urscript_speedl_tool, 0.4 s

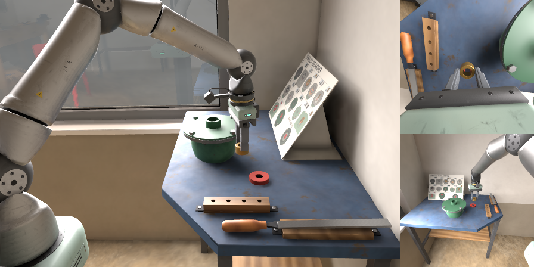R 96 425 859, 1 100 0, -17 0 99, 36. Camera 553, -2 41 91, 100 5 0

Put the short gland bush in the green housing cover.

speedl(in_tool([0.051, 0.223, -0.097, 0.00, 0.00, -0.23]), a=5)
rq_move(255)
